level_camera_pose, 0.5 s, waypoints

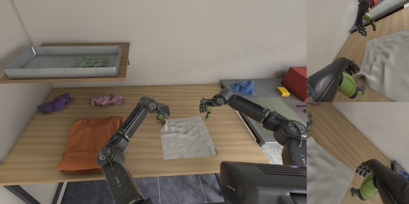R 324 702 721, 0 100 -9, -21 8 97, 47, tips 15 16 124, 21 78 125, 4 78 125, -12 79 121, -28 81 109. L 69 706 677, 5 100 6, -68 8 -72, 47, tips 15 -16 124, 21 -78 125, 4 -78 125, -13 -78 122, -28 -81 109. Base. Camera 777, 1 65 76, 100 -1 0
R581676430500600491479508597047t500500500i500500500m500500500r500500500l500500500 L517677419505600506432508428047t500500500i500500500m500500500r500500500l500500500 B500500500

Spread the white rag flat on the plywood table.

R582670411499600501482498598051t500498500i500502500m500502500r500502500l500501500 L517670405501600505482506402051t500502500i500499500m500499500r500499500l500498500
